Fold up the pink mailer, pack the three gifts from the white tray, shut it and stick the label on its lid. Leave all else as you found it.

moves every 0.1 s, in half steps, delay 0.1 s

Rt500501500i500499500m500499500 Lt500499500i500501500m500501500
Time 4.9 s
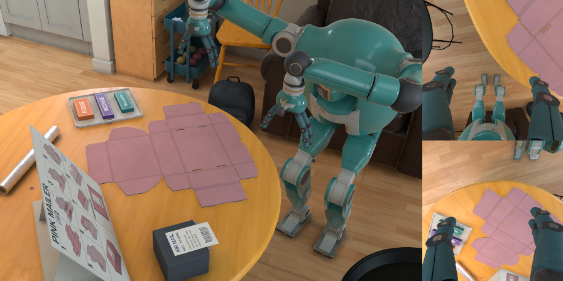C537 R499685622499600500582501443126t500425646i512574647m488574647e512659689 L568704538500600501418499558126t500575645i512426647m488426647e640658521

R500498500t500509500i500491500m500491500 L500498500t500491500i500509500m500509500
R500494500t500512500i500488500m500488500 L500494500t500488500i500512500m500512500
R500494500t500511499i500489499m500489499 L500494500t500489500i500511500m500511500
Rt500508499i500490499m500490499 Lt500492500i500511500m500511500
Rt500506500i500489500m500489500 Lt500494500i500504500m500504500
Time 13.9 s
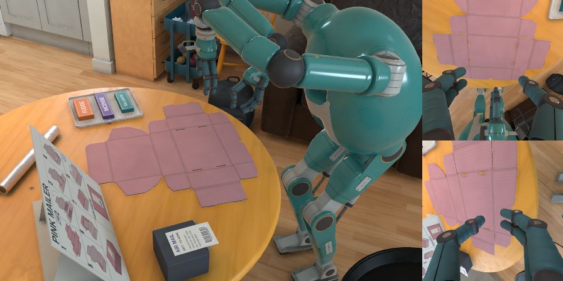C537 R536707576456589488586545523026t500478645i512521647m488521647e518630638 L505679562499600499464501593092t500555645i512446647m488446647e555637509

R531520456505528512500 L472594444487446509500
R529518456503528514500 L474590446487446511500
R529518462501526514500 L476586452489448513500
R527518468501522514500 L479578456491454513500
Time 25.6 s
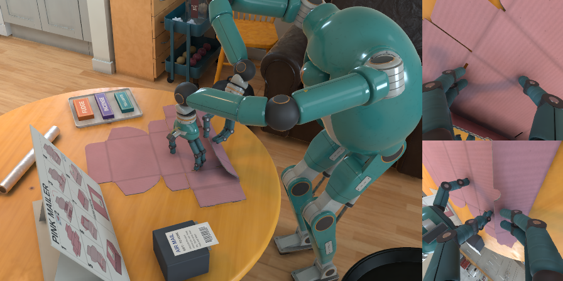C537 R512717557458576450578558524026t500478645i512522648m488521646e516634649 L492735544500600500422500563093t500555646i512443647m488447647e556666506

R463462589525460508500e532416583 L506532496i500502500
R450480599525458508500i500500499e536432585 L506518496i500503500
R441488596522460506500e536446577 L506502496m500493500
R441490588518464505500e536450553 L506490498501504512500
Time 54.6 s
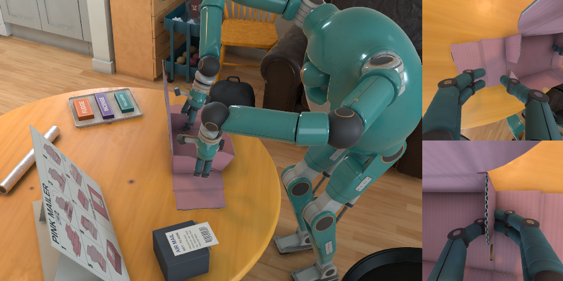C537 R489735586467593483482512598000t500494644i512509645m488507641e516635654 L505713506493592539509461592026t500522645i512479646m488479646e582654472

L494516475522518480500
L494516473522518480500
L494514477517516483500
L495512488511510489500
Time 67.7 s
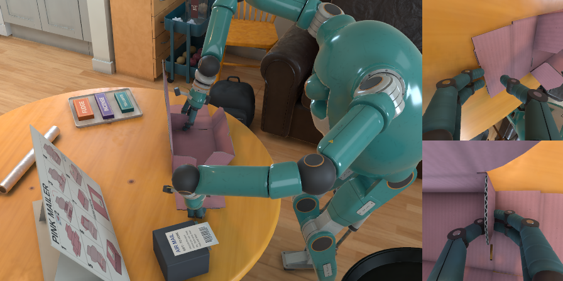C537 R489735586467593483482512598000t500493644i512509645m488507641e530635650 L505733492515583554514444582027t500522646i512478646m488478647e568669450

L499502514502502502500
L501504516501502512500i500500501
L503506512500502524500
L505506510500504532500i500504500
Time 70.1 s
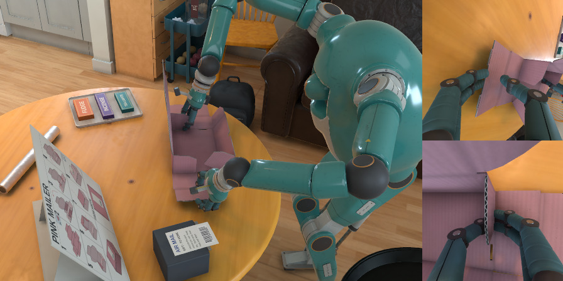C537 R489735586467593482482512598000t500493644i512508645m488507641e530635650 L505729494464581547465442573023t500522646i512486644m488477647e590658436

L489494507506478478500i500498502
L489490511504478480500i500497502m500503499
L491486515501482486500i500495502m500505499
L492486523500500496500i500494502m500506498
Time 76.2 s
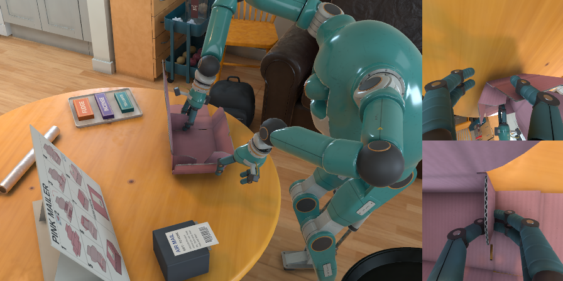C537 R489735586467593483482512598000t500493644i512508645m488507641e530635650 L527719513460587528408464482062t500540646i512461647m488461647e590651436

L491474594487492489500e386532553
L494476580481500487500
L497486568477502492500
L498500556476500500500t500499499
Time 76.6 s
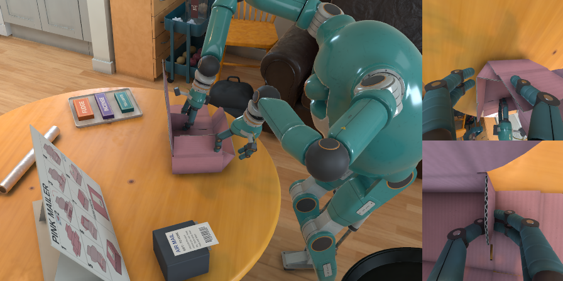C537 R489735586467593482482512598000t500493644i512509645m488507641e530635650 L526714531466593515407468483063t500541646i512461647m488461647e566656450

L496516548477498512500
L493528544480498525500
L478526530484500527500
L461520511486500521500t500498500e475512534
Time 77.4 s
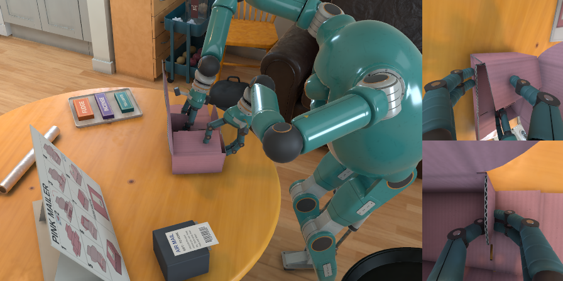C537 R489735586467593483482512598000t500493644i512509645m488507641e530635650 L516719539455589495411455490062t500539645i512460646m488461647e550661468

L475526510506500452500
L480530504506500452500t500501500i500501500m500501500
L484534497505500456500
L489536489505500462500
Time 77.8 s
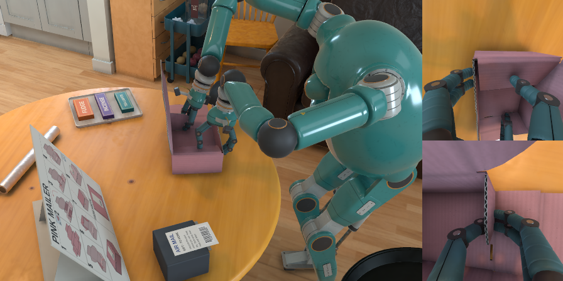C537 R489735586467593482482512598000t500493644i512508645m488507641e530635650 L513723541486599498402486490063t500540645i512460646m488460647e548662473

L493528489504500476500i500502500
L495516492
hold
Lt500500501
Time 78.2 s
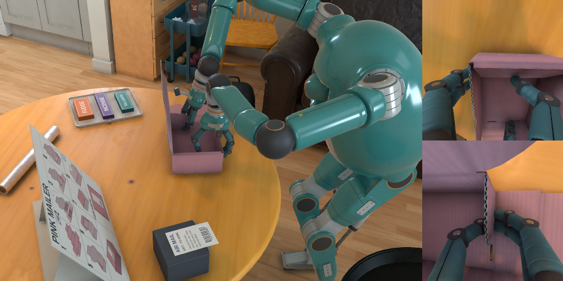C537 R489735586467593482482512598000t500493644i512508645m488507641e530635650 L513726540496600499401496490063t500540645i512461646m488461647e547664473

L496508494500502498500t500496500i500501500m500503500
L507508485496528496500t500488500m500512500
L520508473492560493500i500500501m500512500
L527506468492582493500t500488500m500503500
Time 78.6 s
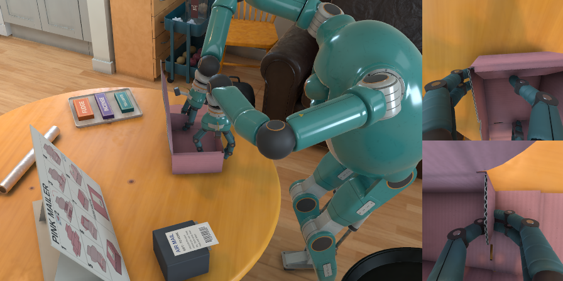C537 R489735586467593482482512598000t500493644i512508645m488507641e530635650 L516726538497600497401497513052t500534646i512461647m488468647e548663472

L527506468492594495500t500487500m500495500e516482471
L510506471490602501500t500491498i500508499m500507499
L486506473487604507500t500483494i500516497m500517496
L461506479482596521500t500490496i500511498m500513498
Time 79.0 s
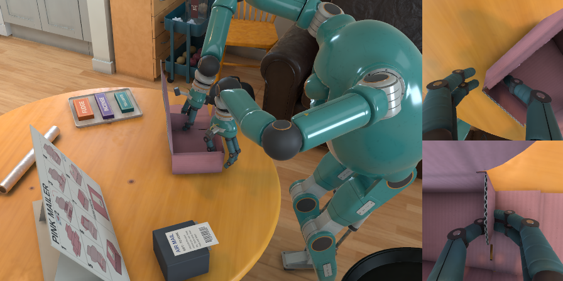C537 R489735586467593482482512598000t500493644i512508645m488507641e530635650 L518726532491599494437499577037t500526645i512468646m488475646e551660467

L439506485479588539500t500490497i500507499m500508499
L425504488480568551500t500493499i500504500m500505500
L416506492483546559500t500492499i500505500m500505500
L420508494488524557500t500492498i500505499m500506499
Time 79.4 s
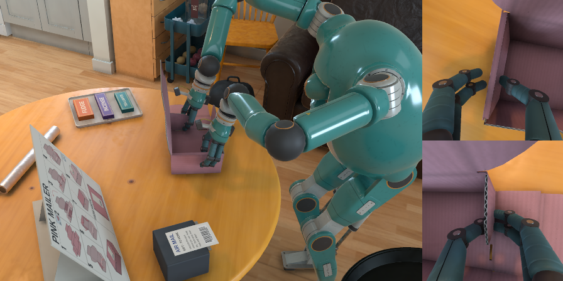C537 R489735586467593482482512598000t500493644i512508645m488507641e530635650 L503726531453588493484500599020t500518643i512476645m488484644e552660465

L428510497492508548500t500491498i500506499m500506499e498524506
R505538510 L448510502498504532500t500491498i500506499m500506499
R505532510 L465512505499504516500t500491498i500506499m500508498
R505522508 L480520504499502508500i500505499m500511497
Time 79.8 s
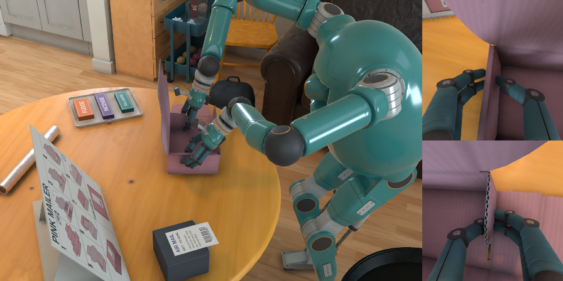C537 R489735586467593483482512598000t500493645i512509645m488506641e530635650 L492727531433573492489501599011t500511642i512482644m488483645e551663467

R503512508 L490526503501500508500t500498500i500501500m500509498
R500506506503500488500 L498530502t500503502i500498501m500507499
R498502504503500482500 L500528502t500505502i500496501m500506499
R498502502501500486500 L500520502t500505502i500496501m500505499
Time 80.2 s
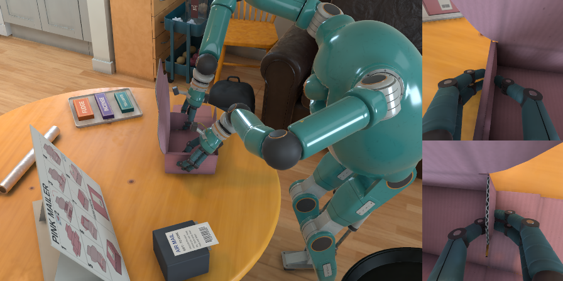C537 R489735587474595485483511598000t500493645i512509645m488508644e530634650 L491731531430571492489500599013t500512644i512481645m488483646e551667467

R500504500500500494500i500492497m500496498 Li500496501m500504499
R500506500 Lt500502501
Lt500502501i500498501m500504499
Li500498501
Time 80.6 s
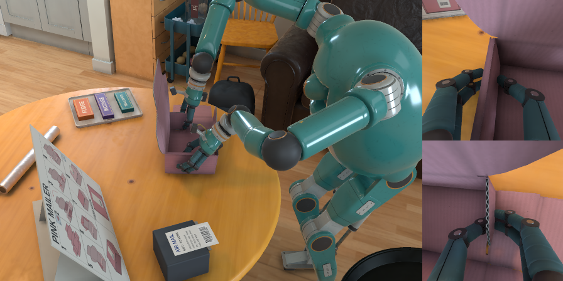C537 R489734587476596485483512598000t500494645i512509645m488509643e530634650 L491731531430571492489500599020t500517645i512478646m488481647e552667467

Lm500504499
Lm500503500
Lt500497499i500501500m500507499
L500508498t500487495i500509497m500515495
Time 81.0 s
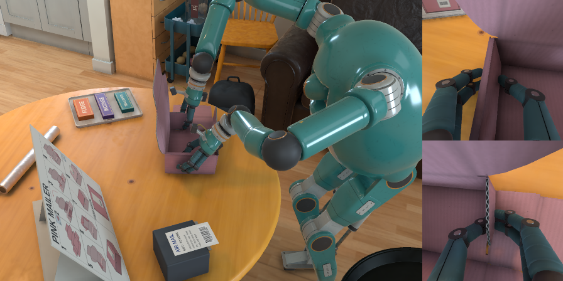C537 R489734587476596485483512598000t500494645i512509645m488509643e530634650 L491731531430571492489500599022t500517645i512477646m488481647e551667467

Rt500511494m500494498 L500506496500500500500t500477489i500518494m500523490
L500506496t500477488i500518493m500525489
L500504496t500481490i500514495m500525489
L500502494504500500500m500525489
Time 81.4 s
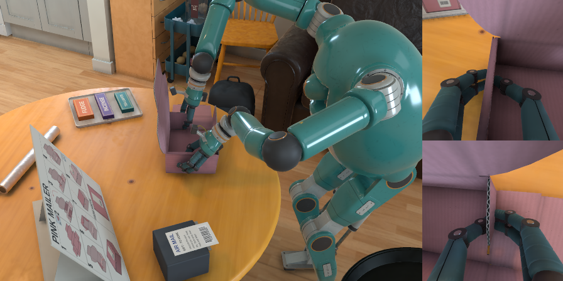C537 R489734588476596485484512598000t500494645i512510645m488508643e530634650 L491732530430571492489501599003t500508642i512488643m488487645e552667467

L500502494506500500500t500481489i500512496
L500502494508500501500t500479488i500512495m500525488
L500502494510500501500t500478487i500512495
L500502494512500501500
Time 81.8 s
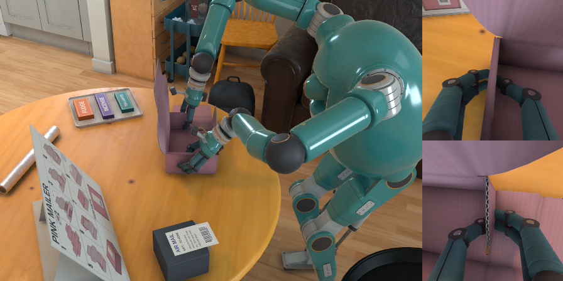C537 R489735587476596485483512598000t500494645i512509645m488508643e530634650 L491732530429570496490495599003t500509643i512489643m488488645e554667464

L500502496512500501500
L500500496514498501500m500526487
L500500496514498501500
Rt500511495i500494498 L498500498512500501500
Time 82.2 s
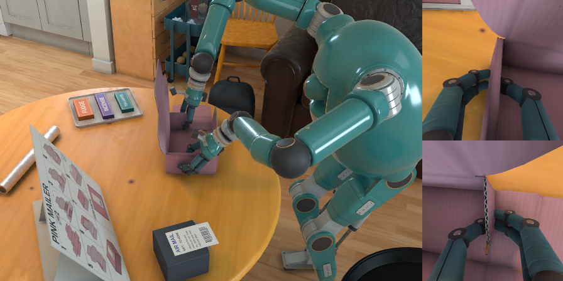C537 R489735587476596485483512598000t500494645i512509645m488509643e530634650 L491732529429570502490486599003t500509643i512490643m488488645e557668461

L498500500508500501500t500476486i500509496
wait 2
L500502500
hold
Rm500493497 L500504500498498500500t500479488i500505498m500522490
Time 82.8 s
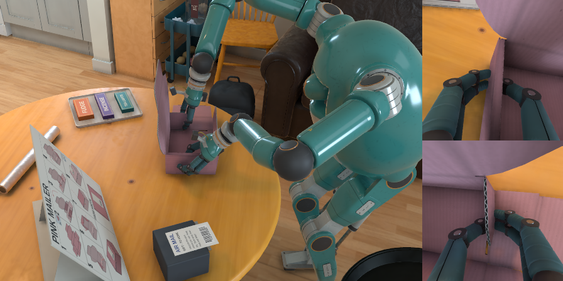C537 R489735587476596485483512598000t500494645i512509645m488509643e530634650 L491731529428570504490484598003t500509643i512490643m488487645e558668460

L500510502490498499500t500482490i500503499m500520491
L500516502484500499500t500484492i500501500m500519492
L500522502482500497500t500485493i500501500m500518493
L498526500486498497500t500487494
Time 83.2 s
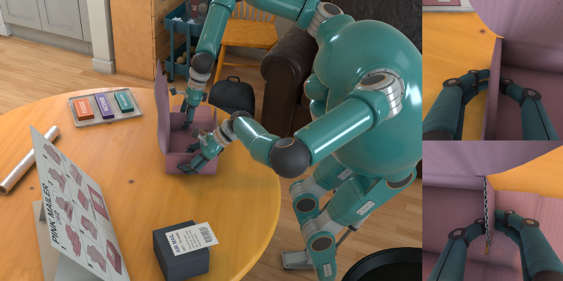C537 R489734587476596485483512598000t500493645i512509645m488508643e530634650 L491732529428570497490494599004t500509643i512488644m488488645e555668463

L498530498494498500500i500505498m500514495
L498534496498500502500i500505498
L496536496498500502500t500489495
L496534494500500502500
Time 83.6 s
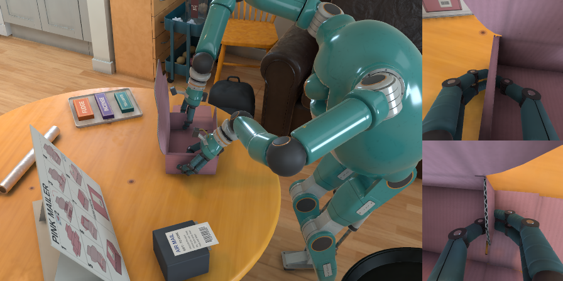C537 R489734587476596485483512598000t500493645i512509645m488508643e530635650 L491733529427568494490498599004t500508642i512488644m488487645e554670465

L494534494500500504500
L495536492500500506500i500505499m500514496
L493536491499500508500t500490496
L493536491501500508500
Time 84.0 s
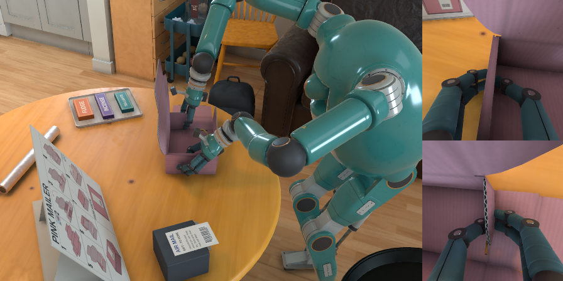C537 R490735587476596484483512598000t500493645i512509645m488508643e530635650 L490733529425566493490498599004t500508642i512487644m488486646e554671465

L493536491501500508500i500505498
hold
L493534489
Rm500492497
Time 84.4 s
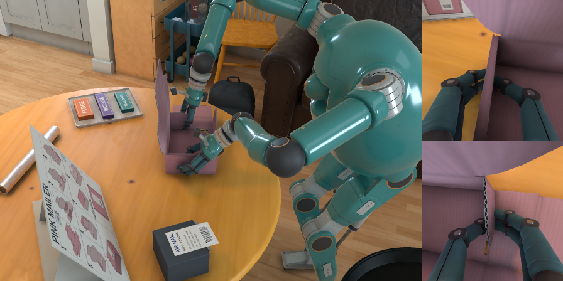C537 R490735587476596484483512598000t500493645i512509645m488508643e530635650 L490733530425565492489498599004t500507642i512486644m488486646e554671466

hold
R496502498 Le489476509
Le483460515
R496504500
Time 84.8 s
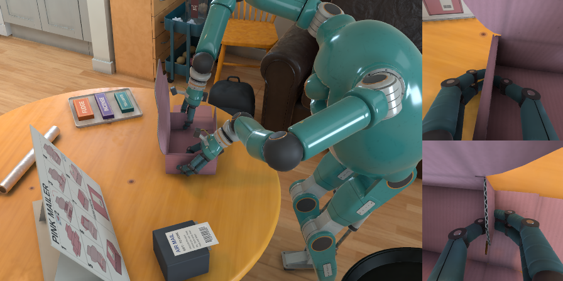C537 R490734587476596485483512598000t500493645i512509645m488508643e530634650 L490733530424565492489499599004t500507642i512486644m488486646e551664468

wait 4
Rt500510495i500495499m500491496
hold
hold
Rt500508496i500496499m500493497
Rt500503499i500499500m500498499 L493534487
R498504498t500499500i500501500m500501500 L493536487
Rt500498500i500502500m500502500
Rt500497500i500504500m500503500 L493536487
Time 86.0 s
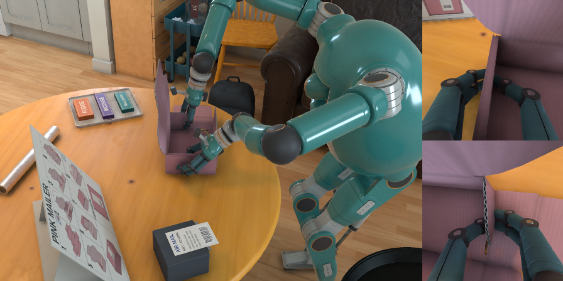C537 R490734588476596485483512598001t500492646i512510646m488510643e530634650 L490733530424565492488499599004t500507642i512486644m488486646e550664468

Rt500496500i500505500m500504501 L493538487
Rt500485500i500512501m500517503
Rt500478500i500520501m500530503
Rt500480500m500536502
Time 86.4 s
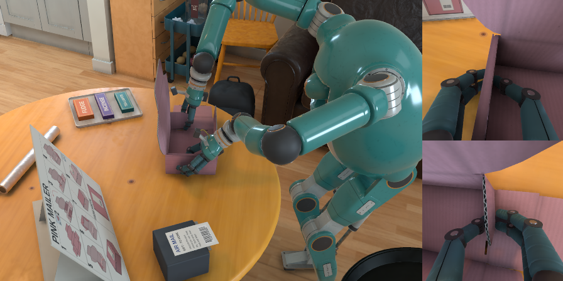C537 R490734587476596485483512598018t500482646i512519647m488516644e530634650 L490733530424565492488499599004t500507642i512486644m488486646e550664469

Rm500533501
Rm500528500
Rm500522500
hold
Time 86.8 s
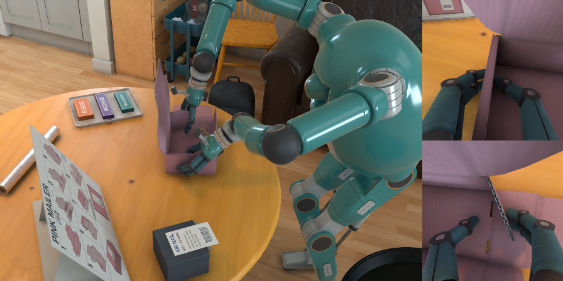C537 R490733587476596485483511598054t500466646i512532647m488542645e530634649 L490733530425565492488499599004t500507642i512486644m488486646e550664469

R496502504m500513501
R496484504m500511502
R498436500m500505502
R504394502m500497501
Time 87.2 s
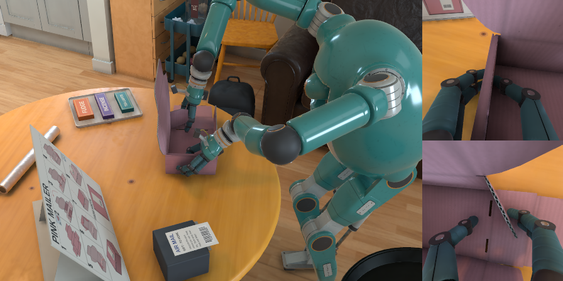C537 R490730588477596485483511598061t500466646i512533647m488555646e531630652 L490734529424565492488499599004t500507642i512486644m488486646e551665468

R512408523498506506500m500488501 L495530490e502508500
R520452552497514512500m500483500 L495534490e498504506
R520484584497516514500m500483500e548476576 L495536492e495506508
R514502603495514514500m500488500e555494590 L495538490500500504500e495510510
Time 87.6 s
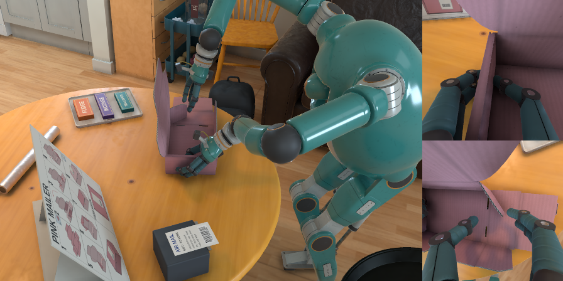C537 R494713596469594485489512599054t500466646i512533647m488542647e540621665 L490734529424565493490498599004t500507642i512486644m488487646e550662469

R493530598493506508500e544518580 Le498516506
R470556580494500502500e523546560
R452568547e494554524 L495540490
R449564508
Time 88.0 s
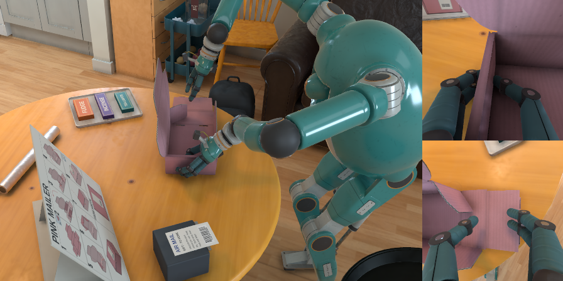C537 R491721616464591482492516598050t500466646i512533647m488534647e546629678 L490735529424565494490498599004t500507642i512486644m488487646e549660470

R473546458500502500500
R502526422500506500500
R521512413500518502500e462506441
R526508420498534502500
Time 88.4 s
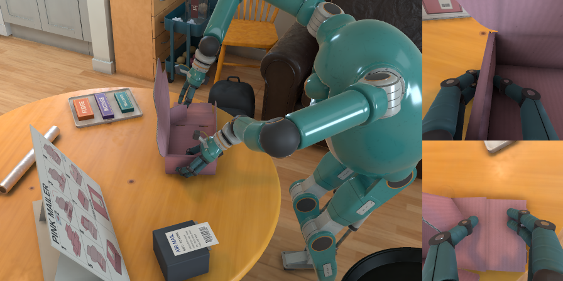C537 R488729605463591484496516599050t500466646i512533647m488534647e537633667 L490735529424565493490498599004t500507642i512486644m488487646e549660470

R518506425494546504500
R505506430490552505500m500497499
R492504425490550505500t500501500i500499500m500496499e468522425
R478500424490548505500t500507499i500494499m500483499e472514422
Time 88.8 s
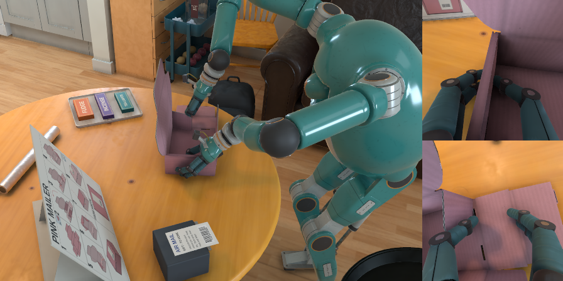C537 R492730592456590495529520593062t500466646i512533647m488558647e530637653 L489735528424565493490499599004t500507642i512486644m488486646e549660469

R466502445492540503500t500512497i500491498m500485499
R462504467492526501500t500512497i500490498m500487499
R473504486494512500500t500491501i500505500m500494500
R490498497498500498500t500485503i500508501
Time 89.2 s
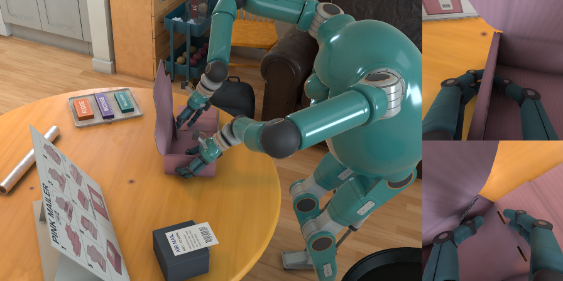C537 R486730581453588500550527582033t500479643i512524645m488533646e527641643 L489735528424565493490499599004t500507642i512486644m488486646e549660469

R511478513506484496500t500482503
R526454528515466493500t500485502
R534442551521446490500t500491501
R539438569521434490500
